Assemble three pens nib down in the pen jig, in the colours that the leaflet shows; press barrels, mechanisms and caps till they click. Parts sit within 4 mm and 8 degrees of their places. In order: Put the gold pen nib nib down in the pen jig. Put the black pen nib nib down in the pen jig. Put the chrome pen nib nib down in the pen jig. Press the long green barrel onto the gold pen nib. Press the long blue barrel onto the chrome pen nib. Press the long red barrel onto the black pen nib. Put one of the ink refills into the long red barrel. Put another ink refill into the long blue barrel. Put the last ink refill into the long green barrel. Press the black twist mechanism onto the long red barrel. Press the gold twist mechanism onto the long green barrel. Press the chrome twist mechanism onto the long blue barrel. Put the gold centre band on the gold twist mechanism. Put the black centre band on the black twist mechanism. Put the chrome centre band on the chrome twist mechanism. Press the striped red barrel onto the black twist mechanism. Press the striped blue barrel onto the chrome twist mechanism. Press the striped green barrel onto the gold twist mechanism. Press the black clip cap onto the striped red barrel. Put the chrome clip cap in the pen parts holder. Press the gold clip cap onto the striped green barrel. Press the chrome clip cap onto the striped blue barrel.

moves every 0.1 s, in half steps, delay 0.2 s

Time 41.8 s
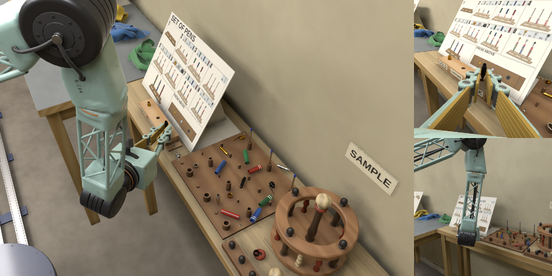C545 R461705457534523591594499465011e444568380

R501502502
R501496502
R500494500
hold
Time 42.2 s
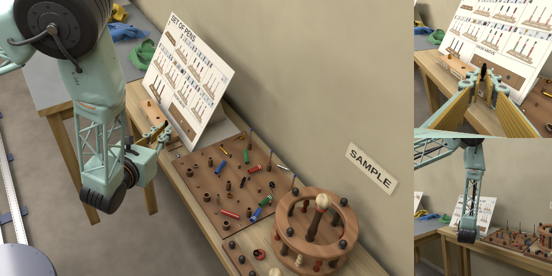C545 R462705457534527590594499465011e443565380

R500498500
hold
hold
hold
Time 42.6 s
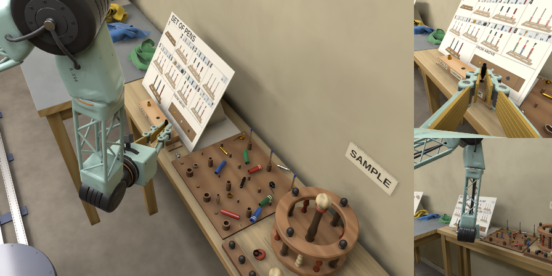C545 R462704457534527590594498465011e442564381

R500500500500500500510
R500500500500500500508
hold
hold
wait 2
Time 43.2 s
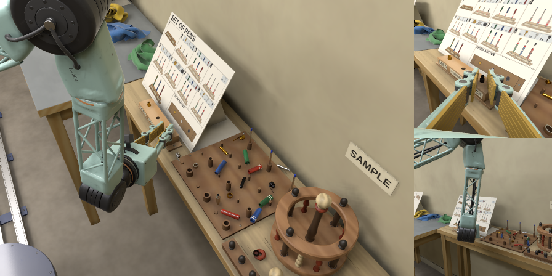C545 R462704457534527590594498465020e442564381

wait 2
R498496494
R497488484498500501500
R504474463487498498500
R515462444472496499503
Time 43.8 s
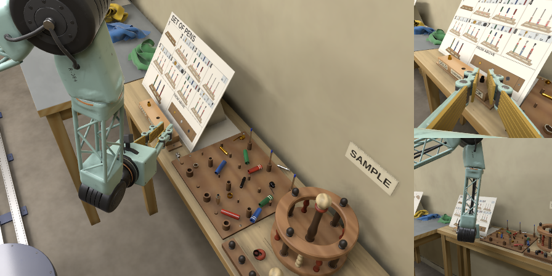C545 R461703456534527590594498465020e442562379

R526462432462494500500
R536470431456492500500
R546476428452488501500
R555480418448486501500
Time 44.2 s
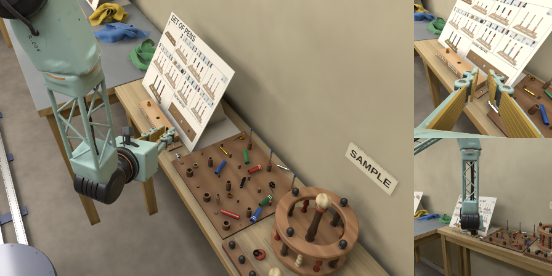C545 R466696443531546583595489470023e428540374

R563484412444486502500
R563490418444488502500
R560494427448488502500
R557500437454488502500
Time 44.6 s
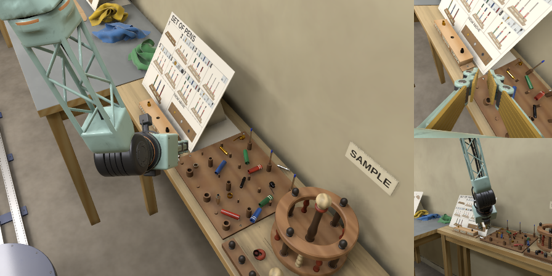C545 R477693425522572565598483486023e415522375

R553502442456488502500
R546502449461490502500
R545502451463490502500
R543506452463490504500
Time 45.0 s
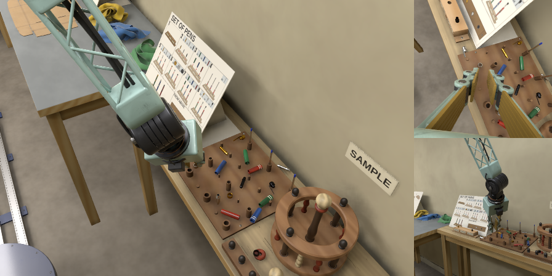C545 R488693413515588545599483501023e412519379

R540506455465488503500
R541508457464488506500
R540508455465486508500
R539510458465486508500
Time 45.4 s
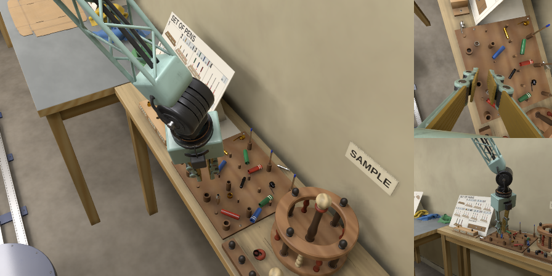C545 R496694403508596525598489513023e414522384

R534510461466488507500
R524508471472492505500
R515506480480494503500
R508504491487496500500
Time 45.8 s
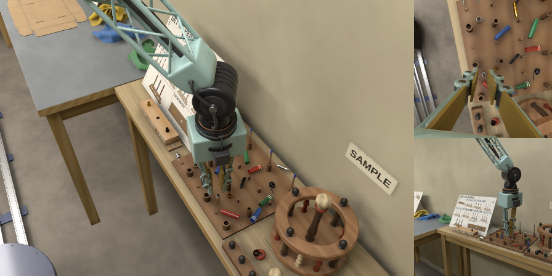C545 R503695395500600506597498524023e419527389

hold
hold
hold
R500516500
